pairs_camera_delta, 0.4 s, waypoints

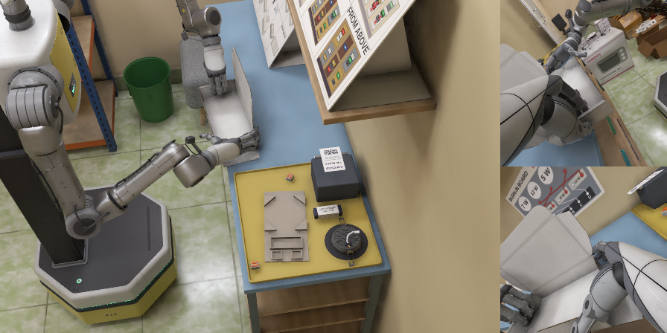R -65 -116 1835, 1 -56 83, 100 -4 -4, 104, tips 6 -35 117, 25 137 118, 6 137 118, -12 140 112. L -121 -271 1984, 7 68 73, -20 -71 67, 12, tips 17 -39 133, 24 -67 135, 6 -67 134, -11 -66 131. Base. Camera 2170, -6 -64 -77

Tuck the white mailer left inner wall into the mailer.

R: position x=+0 y=+0 z=+0 rotation rx=+0.0 ry=+0.0 rz=+0.0 thumb thumb_x=+0 thumb_y=+1 thumb_z=+1 index index_x=+0 index_y=-1 index_z=+0 middle middle_x=+0 middle_y=+0 middle_z=+0 ring ring_x=+0 ring_y=+0 ring_z=+0 | L: position x=-1 y=+2 z=+0 rotation rx=+5.5 ry=-1.4 rz=+0.2 grip=+2 thumb thumb_x=+0 thumb_y=+1 thumb_z=+0 index index_x=+0 index_y=-1 index_z=+0 middle middle_x=+0 middle_y=-1 middle_z=+0 ring ring_x=+0 ring_y=-1 ring_z=+0 | base forward=+0 left=+0 turn_left=+0.0
